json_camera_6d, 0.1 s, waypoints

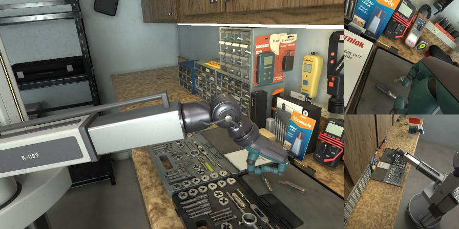R 254 162 656, 9 92 38, 99 -7 -7, 9, tips 17 27 104, 18 66 105, 6 37 86, -9 31 78, -18 32 70. Camera 470, -9 -92 -37
{"arm": {"position": [0.254, 0.162, 0.656], "rotation": [0.043, -0.384, 0.922, 0.995, -0.067, -0.075], "gripper": 0.009, "thumb": [0.017, 0.027, 0.104], "index": [0.018, 0.066, 0.105], "middle": [0.006, 0.037, 0.086], "ring": [-0.009, 0.031, 0.078], "little": [-0.018, 0.032, 0.070]}}

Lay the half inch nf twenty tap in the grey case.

{"arm": {"position": [0.254, 0.165, 0.660], "rotation": [0.042, -0.383, 0.923, 0.995, -0.067, -0.074], "gripper": 0.008, "thumb": [0.017, 0.028, 0.104], "index": [0.018, 0.067, 0.105], "middle": [0.006, 0.037, 0.086], "ring": [-0.009, 0.030, 0.076], "little": [-0.018, 0.032, 0.070]}}
